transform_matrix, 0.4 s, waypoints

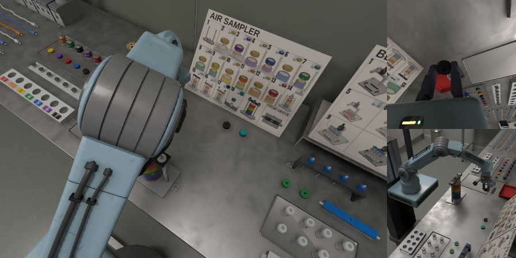R 617 167 122, 1 0 -100, -97 25 -1, 27. Base. Camera 285 -125 664, 45 26 -86, 55 -83 4
matrix: -0.249 -0.969 0.009 0.617 -0.969 0.249 0.003 0.167 -0.005 -0.008 -1.000 0.122; gripper: 0.027
base: 0.000 0.000 0.000

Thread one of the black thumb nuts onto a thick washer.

matrix: 0.395 -0.919 0.004 0.539 -0.919 -0.395 0.001 0.154 0.000 -0.004 -1.000 0.183; gripper: 0.022
